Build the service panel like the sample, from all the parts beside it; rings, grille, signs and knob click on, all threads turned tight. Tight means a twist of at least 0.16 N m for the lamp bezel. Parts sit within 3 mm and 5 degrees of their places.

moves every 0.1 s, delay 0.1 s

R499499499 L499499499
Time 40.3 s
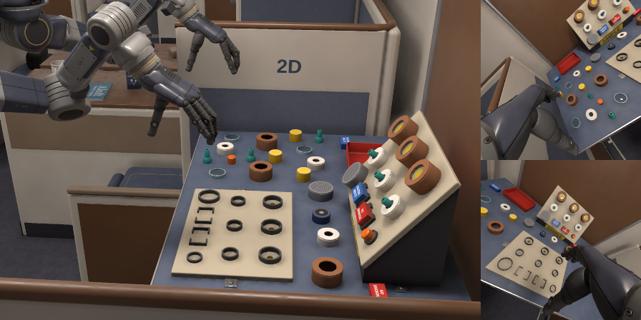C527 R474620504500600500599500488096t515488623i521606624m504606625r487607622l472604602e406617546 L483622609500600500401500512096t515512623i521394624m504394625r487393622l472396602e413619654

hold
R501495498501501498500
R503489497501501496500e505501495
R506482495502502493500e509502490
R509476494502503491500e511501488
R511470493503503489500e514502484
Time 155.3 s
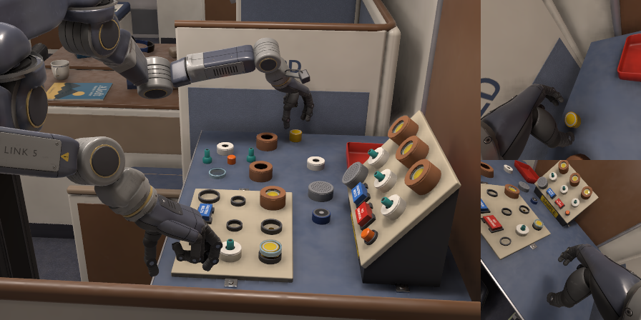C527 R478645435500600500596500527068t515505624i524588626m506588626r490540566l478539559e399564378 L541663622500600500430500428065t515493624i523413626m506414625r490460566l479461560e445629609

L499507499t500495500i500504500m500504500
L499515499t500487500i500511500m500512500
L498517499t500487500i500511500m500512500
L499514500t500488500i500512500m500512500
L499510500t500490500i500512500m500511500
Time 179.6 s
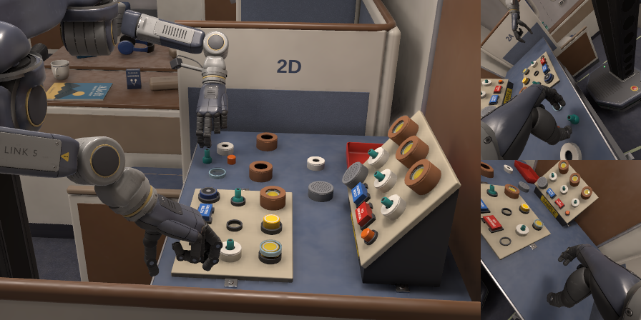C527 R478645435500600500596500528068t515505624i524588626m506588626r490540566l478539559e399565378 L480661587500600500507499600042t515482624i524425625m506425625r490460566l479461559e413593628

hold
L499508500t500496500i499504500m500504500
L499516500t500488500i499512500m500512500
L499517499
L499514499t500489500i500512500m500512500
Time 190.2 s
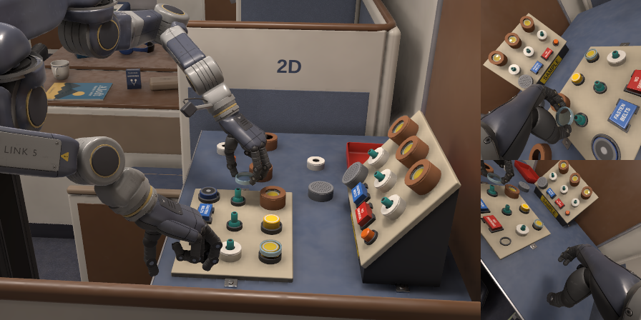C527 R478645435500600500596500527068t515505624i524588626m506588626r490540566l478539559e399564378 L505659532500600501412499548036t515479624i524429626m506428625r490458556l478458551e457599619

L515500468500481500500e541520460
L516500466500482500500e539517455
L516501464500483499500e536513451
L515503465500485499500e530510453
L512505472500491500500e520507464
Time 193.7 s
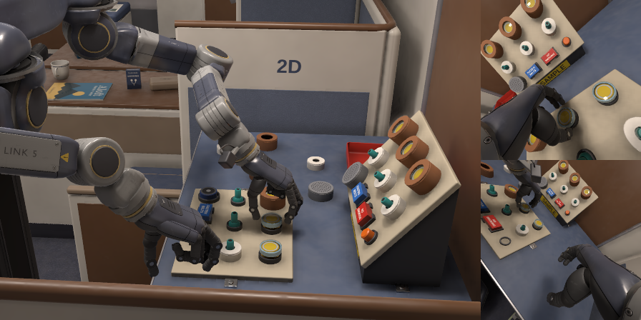C527 R478646434500600500596500527068t515505624i524588626m506588626r490540566l478539559e399564378 L519666505500600501400500507055t515488625i524418626m506419625r490459558l478459552e483613585

L525487535500487500500r500500503e494493516
L530494541500484500500r500500502l501500504e493495515
L531498541500482500500r500500502l500500502e494497512
L530500541500482500500r500500502l500500502e494499510
L530500541500483500500r500500502e495498508
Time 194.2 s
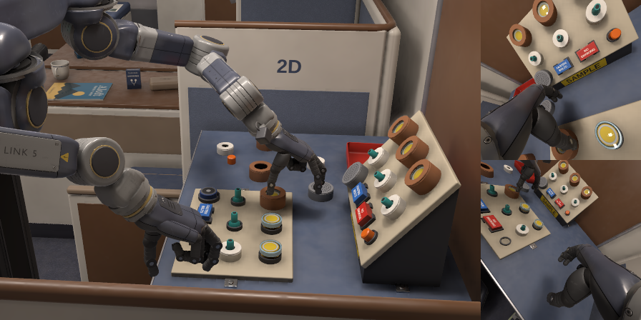C527 R478646435500600500596500527068t515505624i524588626m506588626r490540566l478539559e399564378 L533660523499600500402499483089t515505624i524402626m506401625r490460563l479461558e480609593

L529500540500484500500r500500502e497498506
L526502536500486500500r500500502e498499504
L520505527500491499500e498500503
L513507517
L505508508
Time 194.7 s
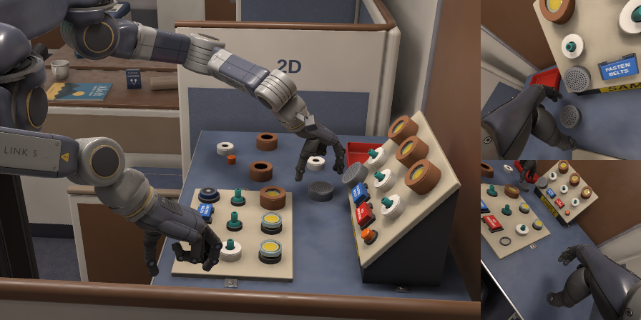C527 R478645435500600500596500527068t515505624i524588626m506588626r490540566l478539559e399564378 L548661542499600500410499457089t515505624i524402626m506401625r490460566l478461560e478608596

L500507503
hold
hold
hold
L499508500t500492500i500507500m500509500
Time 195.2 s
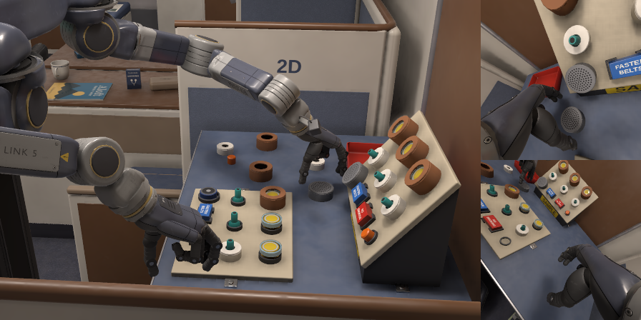C527 R478646435500600500596500527068t515505624i524588626m506588626r490540566l478539559e399564378 L549664544500600500410500457089t515505624i524402626m506401625r490460566l478461560e478610597

L499516500t500488500i500511500m500512500
L499518500t500489500i500510500m500512500
L499515500t500489500i500510500m500512500
L499510500t500490500i500510500m500505500
L498505500t500496500i500504500m500505500
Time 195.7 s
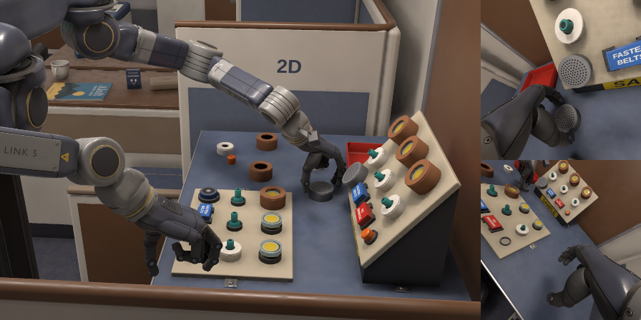C527 R478646435500600500596500527068t515505624i524588626m506588626r490540566l478539559e399564378 L549671544500600500410500457064t515493625i524413626m506415625r490460566l478461560e477613595

L499501500t500497500i500504500m500503500
Lt500495500r500500499l500500499
Lt501487499i499506499m500506499r500500497l501500497
Lt501480497i499509499m500509498
L499500501r500500497
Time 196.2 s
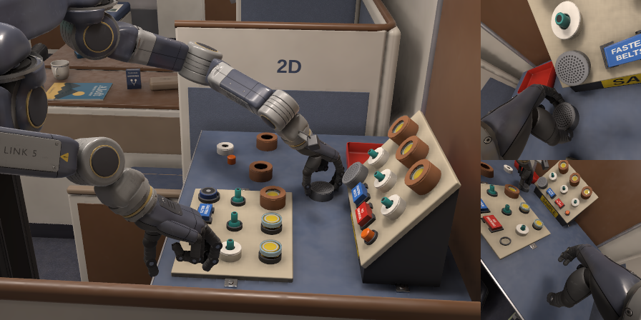C527 R478646434500600500596500527068t515505624i524588626m506588626r490540566l478539559e399564378 L549673544500600500410500457053t515487625i524419626m506420625r490460564l479461558e476614595

L499498501t501479497i499512499m500511498r500500497l501499497
L498490500e503493501
L496480500r500500497e503489503
L487472499t501480497r500500497l500500498e500489507
L476469498500502500500t501482497i498510499m500510498l500500498e496490511
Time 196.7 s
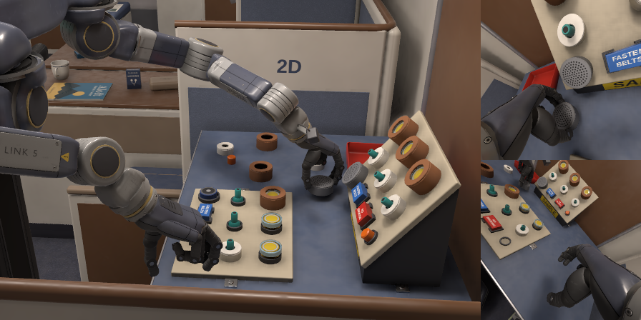C527 R478645435500600500596500528068t515505624i524588626m506588626r490540566l478539559e399564378 L548667544500600500410500457052t515487625i524420626m506420625r490460560l479460554e477612596

L463476496500503500500t501483498i499509499m500509499r500499497l500500498e491494515
L453486495500504501500t501484498l500499498e487500515
L448494494500504501500t501485498i499508499m500508498e485504514
L447499494500504500500m500508498r499499499e485506512
L447501494500505500500t501486498i499507499m500507498l500499499e485507511
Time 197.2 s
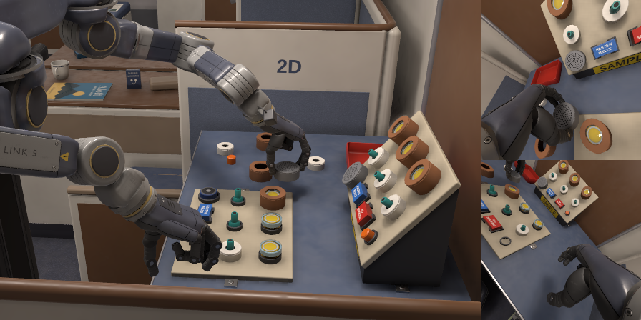C527 R478645435500600500596500528068t515505624i524588626m506588626r490540566l478539559e399564378 L525658541500600500407500463052t515487624i524420626m506421625r490459557l479459552e471610604

L447501493500505501500r499498499e488507508
L447500493500504501500t501484498i499507499e491506504
L447500493500504501500t501482498i499508499m500508498e493507502
L450502494500504501500t502480497i499509499m500509498e495507499
L455504494500503501500e498509497
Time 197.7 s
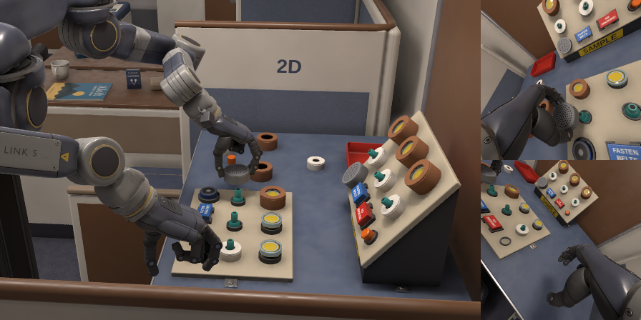C527 R478646435500600500596500528068t515505624i524588626m506588626r490540566l478539559e399564378 L497658538500600500404500471052t515487624i524420625m506421625r490457556l478458551e465613608

L466506496
L478507497t501481497
L489508499t501482498
L496507500
L499504500t501483498m500508498
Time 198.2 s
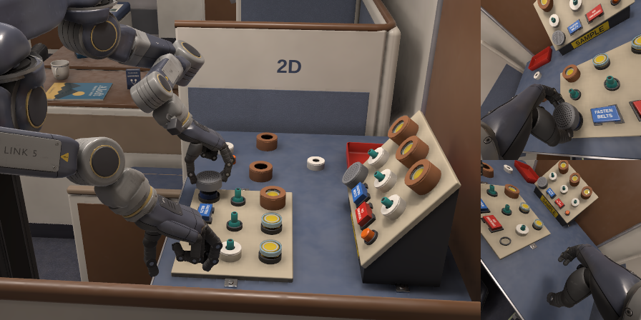C527 R478646434500600500596500527068t515505624i524588626m506588626r490540566l478539559e399564378 L484662536499600500404499472052t515487624i524420625m506421625r490457556l478458551e464617606

Li499508499
L499500501
L499500501
Lt501478497i498511499m500510498
L499502501t503463490i498518497m500518495r500500501l500500501
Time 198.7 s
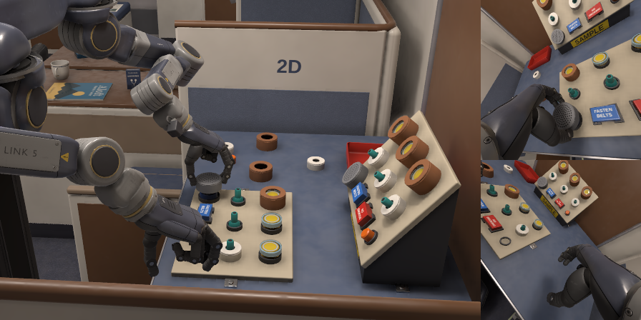C527 R478646434500600500596500527068t515505624i524588626m506588626r490540566l478539559e399564378 L484662536499600500404499472052t515487624i524420625m506421625r490457556l478458551e464618606

L499505501t504451482i497525494m499524492
L499509500
L499512500t505451482i497527494m499526492r500499499
L499512501l500500499
L499510501m501526491
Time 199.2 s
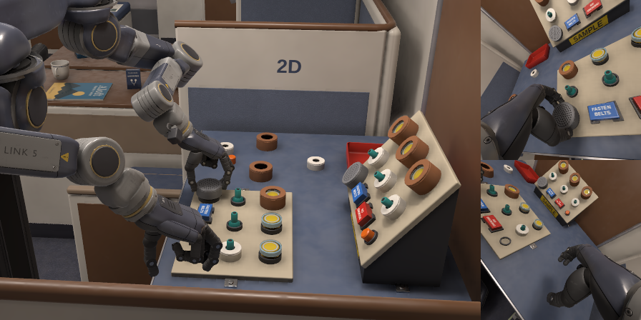C527 R478646435500600500596500527068t515505624i524588626m506588626r490540566l478539559e399564378 L484667536499600500404499472050t515486624i524420625m505421625r490457557l478458552e463618606

L498512500
L499517500e501500500
L500514501
L499517501t504451482i497526494m499524492
L499514501
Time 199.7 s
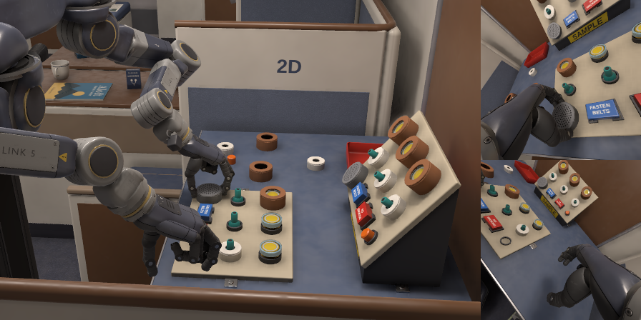C527 R478645434500600500596500528068t515505624i524588626m506588626r490540566l478539559e399564378 L484670536500600500404500472050t516487624i524421625m506422624r490457556l478458551e462618607

L499511501
L499507501
L498504501
L498503501
hold
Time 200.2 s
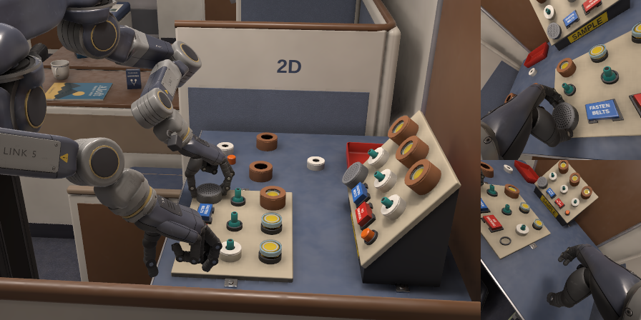C527 R478646434500600500596500527068t515505624i524588626m506588626r490540566l478539559e399564378 L484670536500600500404500472050t515487624i524421625m505422624r490457556l478458551e462618607

hold
L498501501
L498498501
L499498501
hold
Lt504452483i498525495m501523493
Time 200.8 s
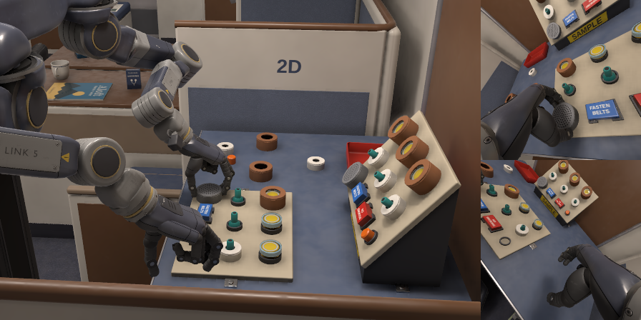C527 R478646434500600500596500527068t515505624i524588626m506588626r490540566l478539559e399564378 L484670536499600500404499473050t515487624i524421625m505422624r490457556l478458551e462618607

hold
Lt503463490i498518496m500518495
Lt500487499i499506499m499506499
L499500500t500501500i499499500m499500500
Lt500502500i500498500m500498500
L498500501t500502500i500497500m500497500
Lt500503500i500496500m500496500
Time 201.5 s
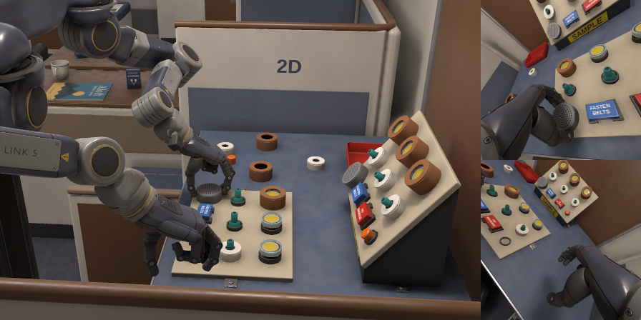C527 R478645434500600500596500528068t515505624i524588626m506588626r490540566l478539559e399564378 L484670536500600500404500472055t515490625i524419625m505420625r490457556l478458551e462618606

L499498502t500511499i499488500m500488500r500502503l501502504
L500489506500499500500i499486500m501487500r500501503l501501503
L501480513500497500500t500506500i500492500m501492500r500502507l501502506
L502482526500491500500i501500500m501498500r500501504e486488517
L503489538500484500500i500503500l500500502e476488522
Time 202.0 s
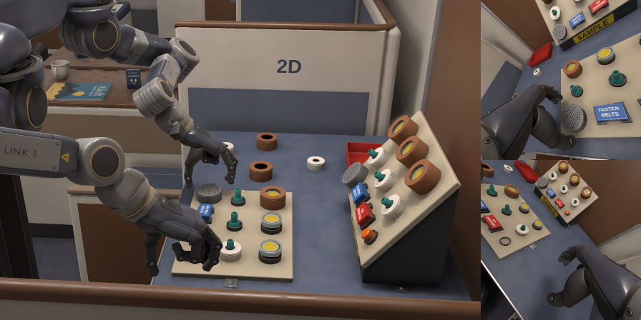C527 R478646434500600500596500527068t515505624i524588626m506588626r490540566l478539559e399564378 L484664540499600500405499469078t515500624i524406625m506407625r490459561l478460555e461617609

L504495541500481500500t500499500r500500502l500500502e471491521
L503498539500481500500r500500502e471494516
L503500536500481500500t500499500r500500502l501501503e474497512
L504500535501481499500r500500502e477499510
L504500534501481499500e479500507
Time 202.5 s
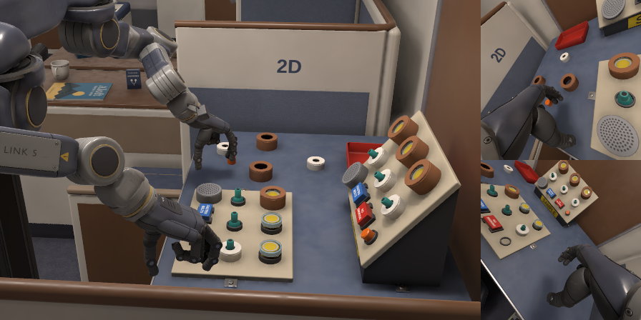C527 R478645435500600500596500527068t515505624i524588626m506588626r490540566l478539559e399564378 L487662561499600499422499438076t515499624i523408625m506408625r490459564l478461559e446612619

L503500534500481500500e479500506
L503499534500481500500r500501501e481500505
L502499535500481500500e482501503
L503500536501481500500e483501503
L504500537501481500500e485500502
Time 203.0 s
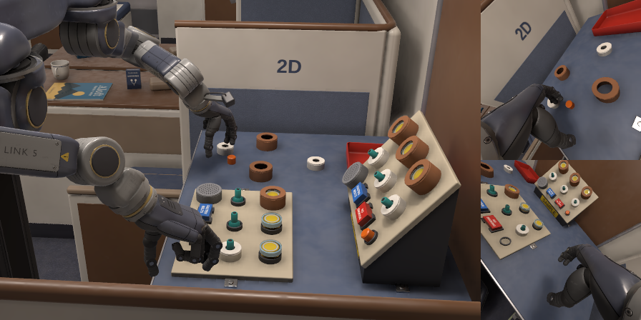C527 R478646435500600500596500527068t515505624i524588626m506588626r490540566l478539559e399564378 L489662580500600499449499414075t515498624i523408625m506408625r490460566l479461560e434612623

L504500539500481500500e484499503
L504500541500483500500e484498503
L503499535500489500500e486496503
L502500525e488494503
L500503513501499500500
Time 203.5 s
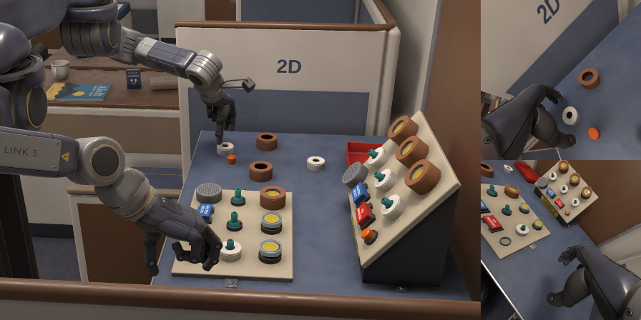C527 R478645435500600500596500527068t515505624i524588626m506588626r490540566l478539559e399564378 L491663600499600499475499403075t515498624i523408625m506408625r490460566l479461560e425611624

L499505504
L500504500
hold
hold
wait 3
L499499499
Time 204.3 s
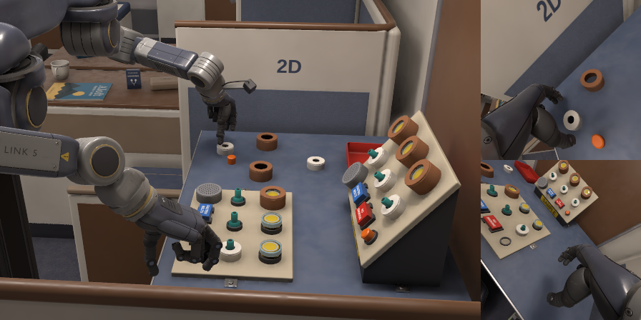C527 R478645435500600500596500527068t515505624i524588626m506588626r490540566l478539559e399564378 L492664602499600500475500403075t515498624i523408625m506408625r490460566l479461560e424611624

hold
hold
hold
L499509499t500492500i500508500m500509500
L498517499t500488500i500512500m500512500
L499519500t500488500i500511500m500512500
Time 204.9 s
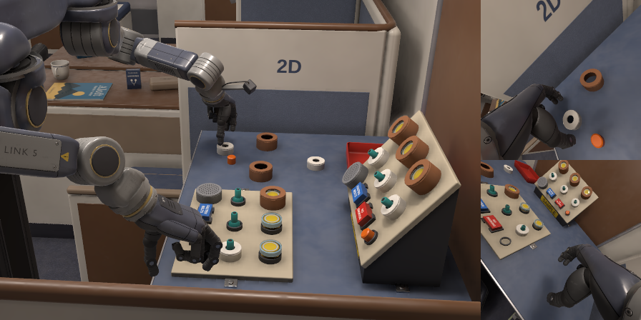C527 R478645435500600500596500527068t515505624i524588626m506588626r490540566l478539559e399564378 L492666602499600500475500403073t515497624i523410625m506409625r490460566l479461560e424611624

L499516500t500489500i500512500m500512500
L499510500t500490500i500507500m500510500
L499505500i500505500m500505500
L499502500t500498500i500504500m500503500
Lt500498499
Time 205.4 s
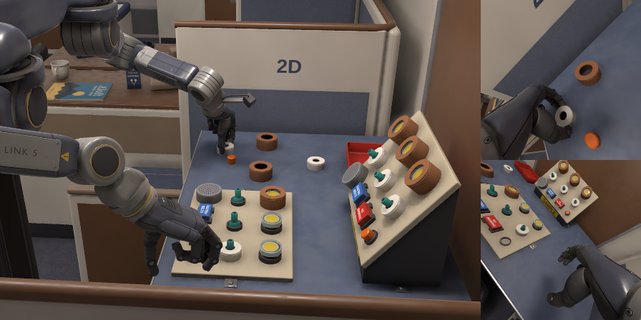C527 R478645435500600500596500527068t515505624i524588626m506588626r490540566l478539559e399564378 L492673602499600500475500403040t515481625i523425626m506426625r490460566l479461560e423614623

Lt500490498i500506499m500506498r500500497l500499498
Lt501482496i499508498m500508497l501500497
Lt502481496i499509498m500508497r500500497
L499498500t502480496i499510498m500510498r500500497l501499497
L499490499r500500497l501500497e502495502
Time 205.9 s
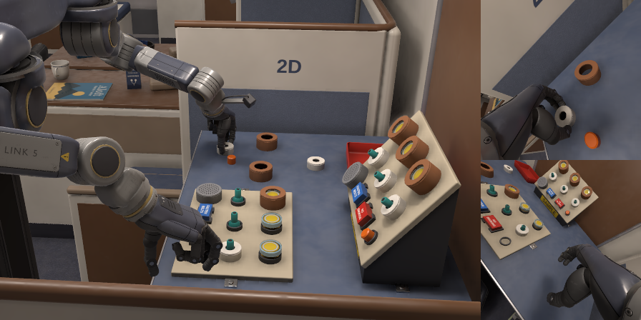C527 R478646435500600500596500527068t515505624i524588626m506588626r490540566l478539559e399564378 L491673602499600500475500403038t515480624i524427625m506428624r490460563l479461557e423615623

L499481498r500500497e503491504
L500473493500504499500r500500497l500500498
L500470486500509500500
L500476481500514500500t502481496m500509497r500499497l500499498
L501484477500517500500
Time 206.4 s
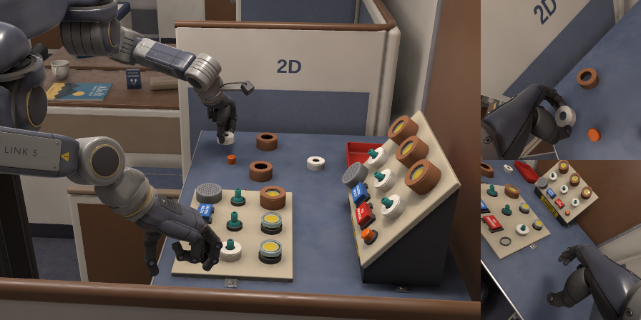C527 R478645435500600500596500528068t515505624i524588626m506588626r490540566l478539559e399564378 L492663598500600500469500405037t515480624i524428625m506429625r490460559l479461554e425610624

L501490475500518500500t502483496i499509498m500508497l500499498e508490503
L502494475500518500500r500499499
L501497476500518500500l500499499
L501498477499518500500t501481496m500509497r499499499
L501499477499518500500t501480496i499510498r499499499
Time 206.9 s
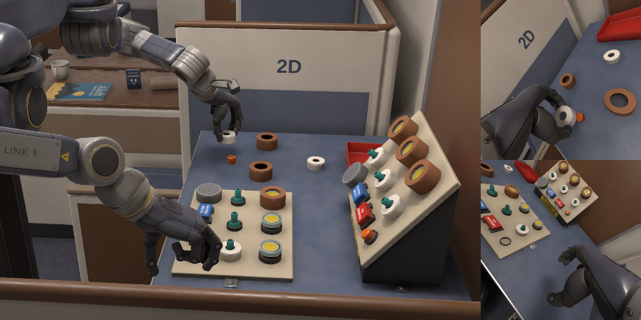C527 R478646435500600500596500527068t515505624i524588626m506588626r490540566l478539559e399564378 L493657585499600500439500420037t516481624i524428625m506429625r490459557l478459551e428606626

L501500477500518500500r499498499l500499500e507494501
L501500477500518500500e507492502
L501499477500518500500i498510498e507493502
L500500477500518500500e507495501
L500500477499518500500t502482496i498509498e507494500
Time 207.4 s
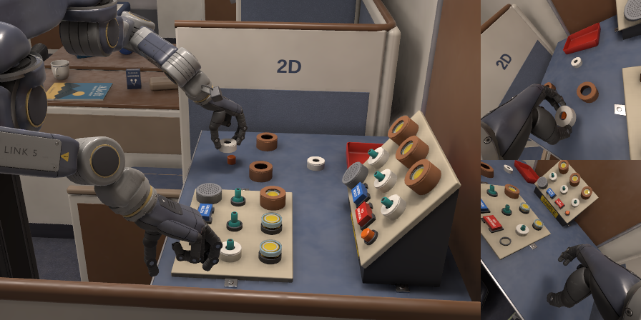C527 R478646435500600500596500527068t515505624i524588626m506588626r490540566l478539559e399564378 L494657573499600500416499446037t515480624i524428625m506429625r490457556l478458551e432603626

L501499476499518499500
L501499475500518499500
L501500472500518500500t502480496
L502500469500517500500
L503499462500512500500e538507487
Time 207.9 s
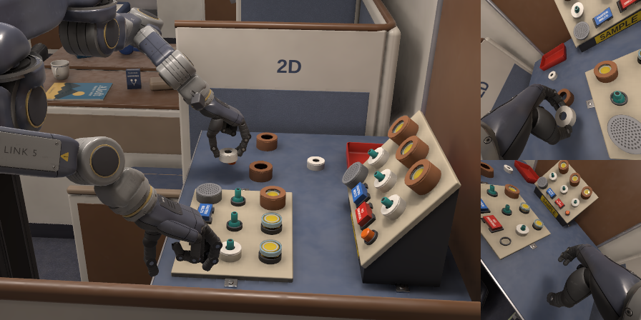C527 R478645435500600500596500527068t515505624i524588626m506588626r490540566l478539559e399564378 L495657559499600501403500477037t516481624i523428625m506429625r490457556l478458551e438601625

L503499455499507500500e550515476
L503500450e556522464
L503500448t501481496e557523454
L503499447e553520448
L503499448e545516445
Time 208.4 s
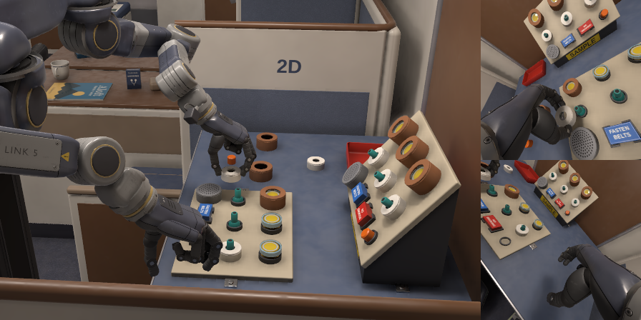C527 R478645435500600500596500527068t515505624i524588626m506588626r490540566l478539559e399564378 L497657534499600500401499490037t516480624i523428625m506429625r490457556l478458551e465609610

L502499450e537512446
L501500454e528508450
L501500465
L501500477
L500503489
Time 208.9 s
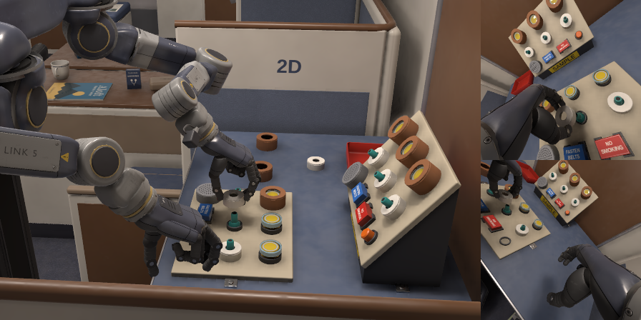C527 R478646434500600500596500528068t515505624i524588626m506588626r490540566l478539559e399564378 L499657508499600500401499490037t516480624i523428625m506429625r490457556l478458551e483615583

L499505497
L499504501
hold
hold
hold
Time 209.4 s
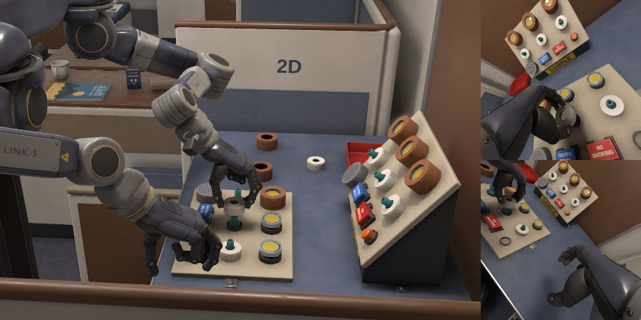C527 R478646434500600500596500527068t515505624i524588626m506588626r490540566l478539559e399564378 L499659505499600500401499490037t516480624i523428625m506429625r490457556l478458551e484617580

hold
Lt500481496
L499499502
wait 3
L499502502t502470491i499515496m499514495r500500501
L499505502t504455481i498523493m499521491
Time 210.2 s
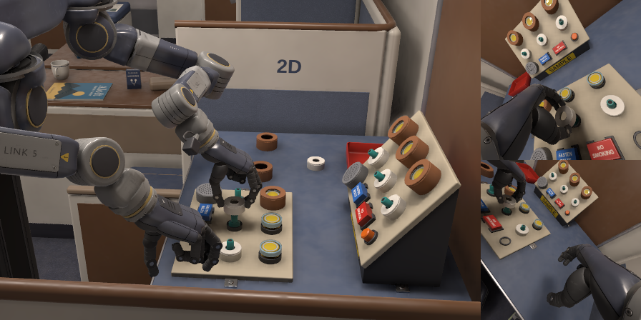C527 R478646434500600500596500527068t515505624i524588626m506588626r490540566l478539559e399564378 L499659506499600500401499490037t515480624i523428625m506429625r490457556l478458551e483617580

L499510502t505454480i498524493m499522491
L499514501t506453479i497525492m499524490r500500499
L499515501
L499514501e499502501
L499512501
